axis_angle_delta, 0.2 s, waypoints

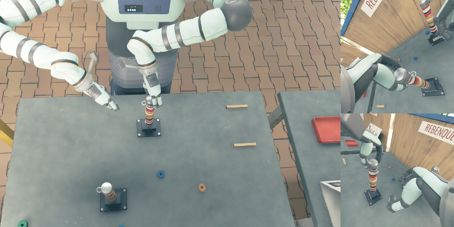R 435 -122 273, -23 41 -88, 88 48 0, 28, tips 13 11 90, 13 67 92, 5 37 63. L 432 7 266, 0 0 -100, -90 -43 0, 40, tips 12 -13 104, 20 -66 106, 5 -65 105. Base. Camera 899 -55 1142, -42 13 -90, 9 99 10

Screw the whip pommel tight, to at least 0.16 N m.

right position: 0.0 0.0 0.1; gripper: 2.9; thumb: 0.0 0.0 0.0; index: 0.0 0.0 0.0; middle: 0.0 0.0 0.0
left position: 0.1 -0.2 0.1; rotation: 0.73 0.02 -0.68 0.2; gripper: 3.0; thumb: 0.1 -0.6 0.0; index: 0.0 0.5 0.0; middle: 0.0 0.4 -0.1
base: 0.1 -0.1 0.0
